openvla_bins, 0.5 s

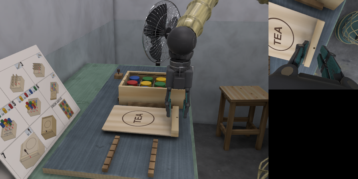R 143 67 852, 0 92 38, 99 6 -14, 40. Base. Camera 469, -1 -92 -38

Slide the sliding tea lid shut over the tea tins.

128 142 136 128 128 128 91 128 128 128
